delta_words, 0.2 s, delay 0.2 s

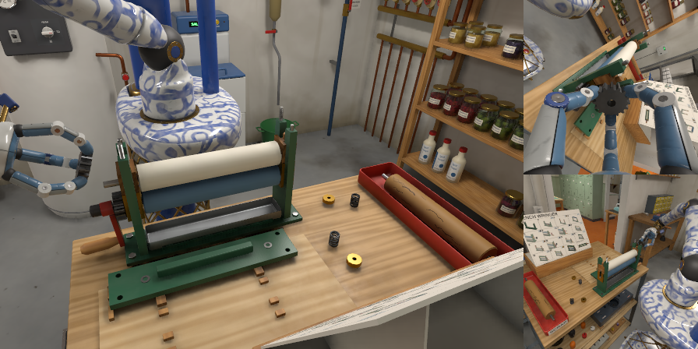R -294 306 492, 83 43 35, 54 -44 -72, 40, tips 0 -26 146, 25 15 146, -25 15 146. Base. Camera 519, 1 54 84, 100 -2 0

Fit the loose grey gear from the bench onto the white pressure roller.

R right 2 down 44 tipaway 9 tipright 21 close 15t500527487i470480481m533480480 B500500500
